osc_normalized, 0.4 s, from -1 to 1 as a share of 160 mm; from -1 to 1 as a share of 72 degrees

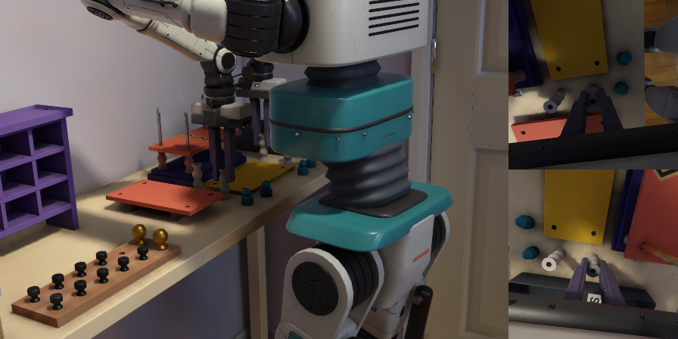R 468 -259 55, 0 0 -100, 98 18 0, 22. L 344 19 55, 0 0 -100, -99 -17 0, 22. Base. Camera -673 1049 510, 64 -71 -29, -75 -66 -4

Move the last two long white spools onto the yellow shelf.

[0.000, 0.000, 0.000, 0.000, 0.000, 0.000, 0.19, -0.002, -0.001, -0.004, 0.000, 0.000, 0.000, 0.19, 0.000, 0.000, 0.000]
